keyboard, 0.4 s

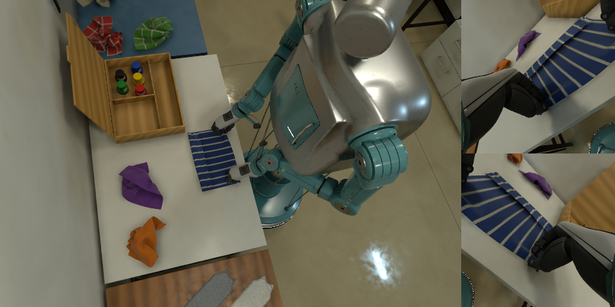R 121 1260 593, 0 100 -1, -96 0 -28, 12, tips 15 31 125, 22 59 125, 4 57 125. L 177 1260 391, -1 100 0, 96 1 27, 7, tips 15 -35 125, 21 -56 126, 4 -57 125. Base. Camera 1275, 11 92 36, 99 -12 0

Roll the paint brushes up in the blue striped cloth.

R> a1 r1 x12 thumb 0 4 1 index 0 -6 0 middle 0 -6 0 L> r1 x7 thumb 0 -7 0 index 0 7 -1 middle 0 6 0
